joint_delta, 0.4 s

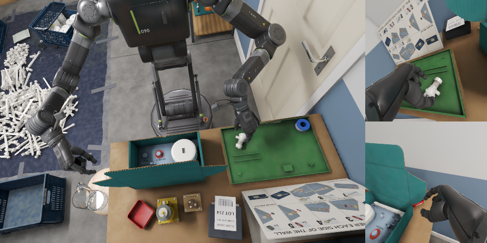R joints 34 42 -10 90 71 -63 16, 569 -283 1061, 15 59 -79, 98 3 20, 5, tips 15 38 124, 21 80 126, 5 36 72, -9 33 67, -20 34 62. L joints 31 52 -44 112 20 -77 73, 483 300 917, 11 -3 -99, -90 -42 -8, 35, tips 15 -12 125, 15 -81 126, 6 -43 74, -10 -41 66, -22 -39 59. Torso joints 374. Base. Camera 790 110 1776, -43 -6 -90, 10 99 -11

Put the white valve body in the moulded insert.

Rt500500500i500500501m500500500r500500501l501500500 L515384503460382276694501t500501500i500500500m500500500r500500500l500500500 B500500500
